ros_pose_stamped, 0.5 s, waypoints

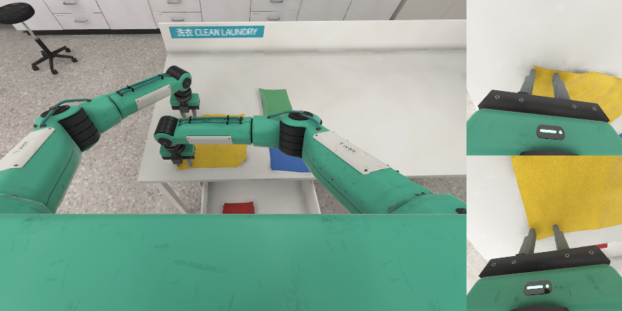R 474 193 814, 0 -1 -100, 2 -100 1, 37. L 708 197 814, 0 0 -100, 2 -100 0, 36. Base. Head 0 60. Camera 122 1 1492, 50 0 -87, 0 -100 0
right_pose: {position: {x: 0.4739, y: 0.1925, z: 0.8138}, orientation: {x: 1.000, y: 0.010, z: 0.000, w: 0.004}}
right_gripper: {position: 0.0366}
left_pose: {position: {x: 0.7077, y: 0.1970, z: 0.8136}, orientation: {x: 1.000, y: 0.010, z: 0.000, w: 0.000}}
left_gripper: {position: 0.0364}
base: {forward: 0.0000, left: 0.0000, turn_left: 0.000}
head: {pan: 0.001, tilt: 1.049}

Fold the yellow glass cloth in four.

right_pose: {position: {x: 0.4734, y: 0.1885, z: 0.8409}, orientation: {x: 1.000, y: 0.008, z: 0.001, w: 0.003}}
right_gripper: {position: 0.0369}
left_pose: {position: {x: 0.7074, y: 0.1935, z: 0.8389}, orientation: {x: 1.000, y: 0.011, z: -0.001, w: -0.001}}
left_gripper: {position: 0.0366}
head: {pan: 0.001, tilt: 1.046}
